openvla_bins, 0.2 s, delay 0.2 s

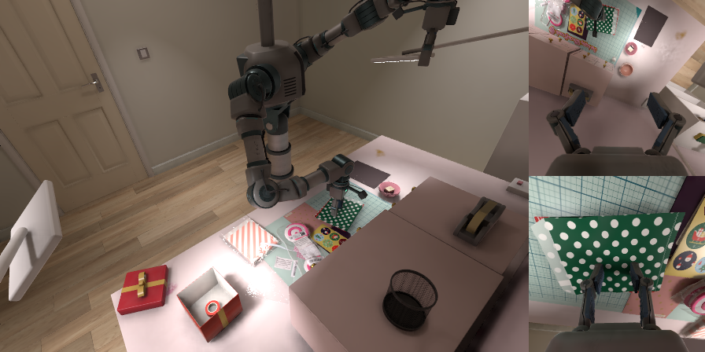R 299 137 1087, 8 81 59, -58 51 -63, 42. L 454 -327 748, 9 79 60, 49 -56 67, 96. Base. Camera 817, -9 -80 -60

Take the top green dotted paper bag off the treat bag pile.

128 128 128 128 128 128 97 128 128 128 128 128 128 255 128 128 128
